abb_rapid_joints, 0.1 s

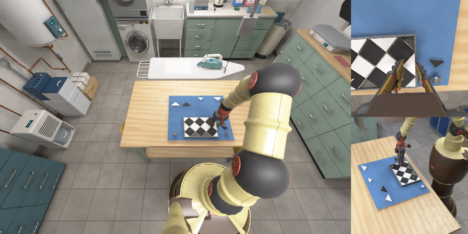R joints 15 13 42 100 0 24 -15, 488 -123 937, 0 0 -100, -1 -100 0, 34. Torso joints 333. Base. Camera 45 191 1809, 51 0 -86, 0 -100 0
MoveAbsJ [15.3,13.4,41.9,100.0,0.5,24.3,-14.9], vmax, fine, tool0;
g_MoveTo 34.4;
Set_torso [332.9];
Set_base [0.0,0.0,0.0];

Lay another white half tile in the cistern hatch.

MoveAbsJ [15.3,13.4,41.9,100.0,0.2,24.3,-14.7], vmax, fine, tool0;
g_MoveTo 49.4;
